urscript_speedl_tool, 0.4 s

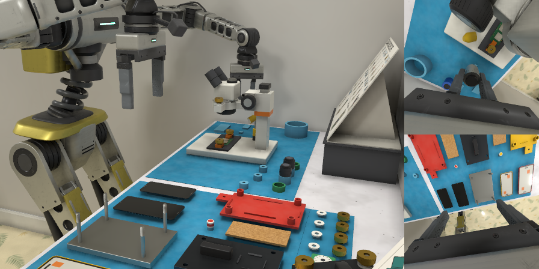R -111 174 815, 0 100 0, -36 0 -93, 110. L 152 318 1452, 0 100 0, -100 0 3, 33. Base. Camera 1211, 0 30 96, 100 -1 0

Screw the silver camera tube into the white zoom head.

speedl(in_tool([0.000, 0.000, 0.000, 0.00, 0.00, 0.00]), a=5) # right
rq_move(0) # right
speedl(in_tool([0.027, 0.017, -0.114, 0.00, 0.01, -1.69]), a=5) # left
rq_move(192) # left
set_base([0.000, 0.000, 0.000])
